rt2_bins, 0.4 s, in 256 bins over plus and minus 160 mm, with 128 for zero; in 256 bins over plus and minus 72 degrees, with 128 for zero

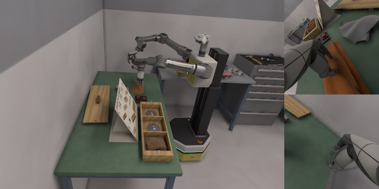R 695 -312 163, 0 0 -100, 100 0 0, 13, tips 15 30 134, 16 72 136, 7 47 80, -11 44 72. L 633 -20 23, 0 3 -100, -8 -100 -3, 23, tips 14 -23 134, 17 -79 136, 7 -47 80, -11 -44 72. Base. Camera 814 1566 866, -12 -85 -51, -99 10 7

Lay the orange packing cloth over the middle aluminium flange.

0 128 128 128 128 128 128 223 128 128 128 128 128 128 128 128 128 128 128 128 128 128 123 128 128 128 198 128 128 128 128 128 128 128 128 128 128 128 128 128 128 128
